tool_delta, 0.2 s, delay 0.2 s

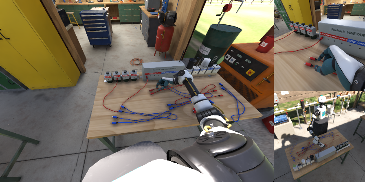R 184 581 544, -59 77 -26, -40 0 92, 9, tips 15 30 124, 15 64 125, 7 44 74, -10 40 66, -21 39 59. Base. Head -22 48. Camera 635, 0 75 66, 100 0 0

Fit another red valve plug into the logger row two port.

R514496552499500502501t500500500i500500500m500500499r500500500l499500500 B500500500
